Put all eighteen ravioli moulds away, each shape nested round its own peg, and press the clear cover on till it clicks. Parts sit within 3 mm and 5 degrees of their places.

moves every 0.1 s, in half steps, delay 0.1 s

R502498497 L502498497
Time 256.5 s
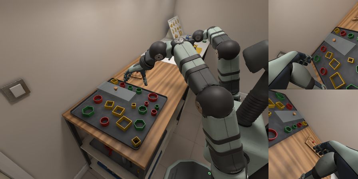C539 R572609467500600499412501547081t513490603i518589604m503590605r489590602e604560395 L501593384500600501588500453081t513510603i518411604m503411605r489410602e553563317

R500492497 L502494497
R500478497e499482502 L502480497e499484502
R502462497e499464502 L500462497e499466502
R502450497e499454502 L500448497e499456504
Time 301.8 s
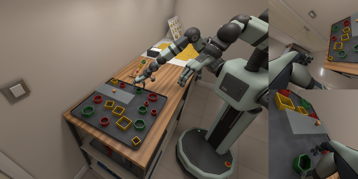C539 R508659455500600500400500508055t512506604i520573606m505573606r492534556e586563458 L556578365500600501594500534081t513510603i518411604m503411605r489410602e642548359

R500530500t500505500i500496500m500495500
R501526498
R504516498t500505500i500496500m500495500
R503504500502498501500t500504500i500495500m500494500
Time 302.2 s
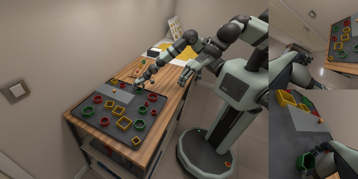C539 R508665455500600500400500508047t512510604i520570606m505569606r492534556e583566458 L556578365500600501594500534081t513510603i518411604m503411605r489410602e642548359

R503498500t500504500i500495500m501494499
Rt500504500i500495500m501494499
Rt500499500i500494500m500500499
Rt500503500i500499500m500498500
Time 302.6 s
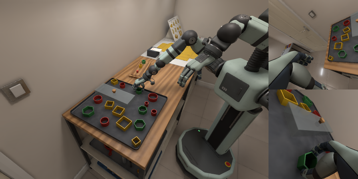C539 R508665455500600500400500507041t513511605i520565606m506565606r492534556e583566458 L556578365500600501594500534081t513510603i518411604m503411605r489410602e642548359

R503494500t501508499i500498499m500496499r500500498
R503480500t501514498i499496499m500494499
R503460500r500500497
R503442500500502500500i499494499m499493498
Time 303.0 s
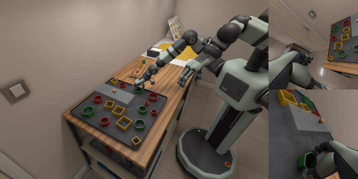C539 R508663455500600500400500507040t513512604i520564605m506564605r492534554e585564458 L556578365500600501594500534081t513510603i518411604m503411605r489410602e642548359

R503434502r500500498
R506432522500508500500m500493498r500500498
R510436549500516500500r500500498
R515454578500520500500
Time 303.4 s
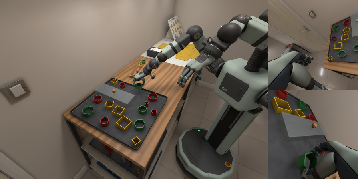C539 R508652457500600500400500509039t513512604i520564605m505564605r492534552e590559459 L556578365500600501594500534081t513510603i518411604m503411605r489410602e642548359

R518474598500522500500r500500498
R518490608500522500500
R517496609500522500500
R518498610500522500500r500501498
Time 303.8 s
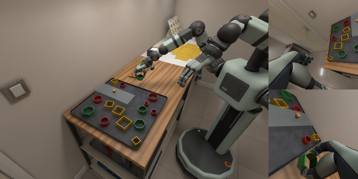C539 R511645478500600500403500526039t513512604i520564605m505564605r492534549e594556470 L556578365500600501594500534081t513510603i518411604m503411605r489410602e642548359

R519496609500522500500
R519496609502524501500
R519498609503524500500
R519498609501522498500r500501499
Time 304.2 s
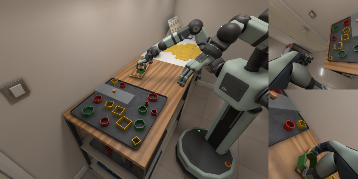C539 R514645499500600500408500540039t513512604i520564605m505564605r492535548e595556477 L556578365500600501594500534081t513510603i518411604m503411605r489410602e642548359

R518498608500522500500
R518498608502522501500
R519498609502522501500
R519496609500522500500
